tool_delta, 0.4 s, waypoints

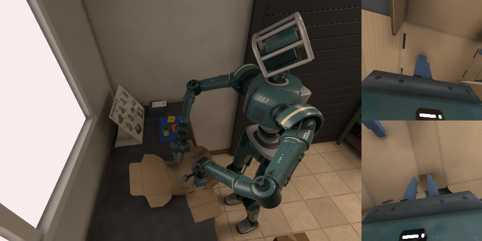R -73 882 690, -19 91 -36, -93 -28 -22, 25. L 22 919 572, -19 97 18, -21 -22 95, 0. Base. Camera 944, -4 64 77, 100 6 0

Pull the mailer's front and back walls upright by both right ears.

R479494435533485509558 L499496513501500501500 B500500500
